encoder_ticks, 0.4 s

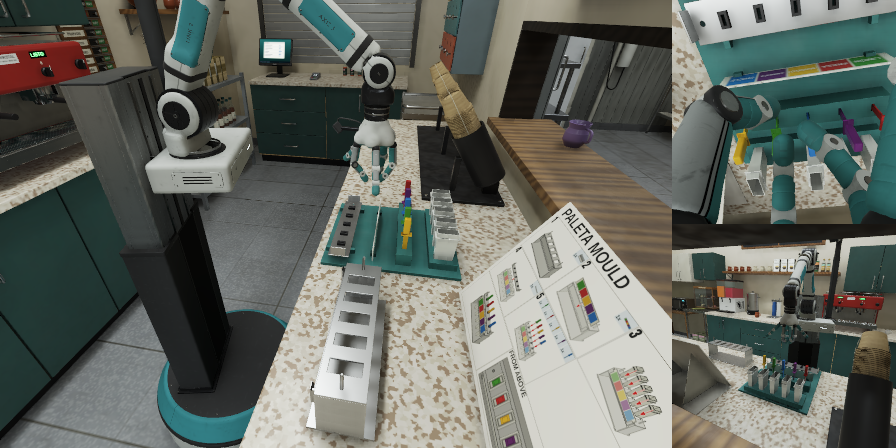R joints 10 17 113 0 51 -24, 529 -85 205, -1 0 -100, 97 24 -1, 21, tips 0 -19 146, 112 -36 130, 11 15 147, -11 15 147, -112 -36 130. Torso joints 792. Base. Camera 403 -874 561, 3 84 -54, 100 -4 0
2164,2241,3330,2044,2623,1778,21,0,-19,146,112,-36,130,11,15,147,-11,15,147,-112,-36,130,792,0,0,2048

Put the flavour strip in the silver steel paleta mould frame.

2138,2310,3329,2043,2555,1994,21,0,-19,147,114,-37,128,11,15,147,-11,15,147,-114,-37,128,792,0,0,2048
